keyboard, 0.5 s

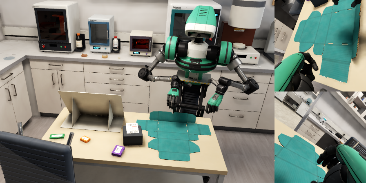R 283 843 1456, -10 90 -41, -21 -43 -88, 43, tips 15 18 125, 21 75 126, 4 76 125, -13 76 121, -28 78 109. L 535 838 1405, 19 97 14, 77 -23 59, 28, tips 16 -17 107, 16 -77 107, 6 -44 75, -10 -40 66, -21 -39 59. Base. Camera 1818, 1 45 89, 100 -3 0

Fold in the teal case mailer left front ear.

R> x1 L> x1
